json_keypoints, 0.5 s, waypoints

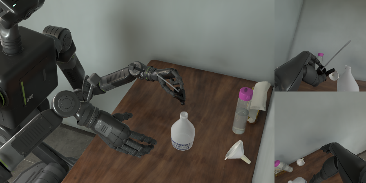R 573 -112 309, 39 72 -57, 83 -54 -13, 96, tips 15 -12 123, 21 106 124, 4 106 125, -13 107 122, -28 104 102. L 549 290 139, 72 -61 -32, -64 -40 -66, 15, tips 15 -27 124, 15 -69 125, 6 -45 63, -10 -42 56, -22 -41 51. Camera 864 -711 990, -34 69 -63, 91 41 -4
{"right": {"points": [526.7, -199.4, 377.2, 525.1, -80.9, 316.3, 621.3, -144.0, 301.5], "thumb": [15.0, -12.0, 123.1], "index": [21.1, 105.6, 124.2], "middle": [4.0, 106.3, 125.3], "ring": [-12.5, 106.7, 121.6], "little": [-28.1, 104.4, 102.2]}, "left": {"points": [462.3, 363.8, 177.5, 537.8, 283.3, 127.1, 560.2, 297.6, 150.3], "thumb": [14.8, -26.5, 123.9], "index": [14.9, -68.6, 125.1], "middle": [6.1, -45.0, 62.8], "ring": [-10.4, -42.2, 56.1], "little": [-21.9, -41.3, 51.2]}}

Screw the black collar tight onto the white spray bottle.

{"right": {"points": [566.8, -158.0, 311.3, 541.0, -38.9, 257.4, 650.0, -77.1, 245.9]}, "left": {"points": [442.8, 310.6, 223.0, 553.4, 272.3, 194.4, 557.5, 274.8, 214.1], "thumb": [16.0, -41.6, 120.1], "index": [17.4, -54.5, 121.9], "middle": [6.2, -45.0, 62.7], "ring": [-10.7, -42.5, 55.7], "little": [-21.3, -40.6, 51.4]}}
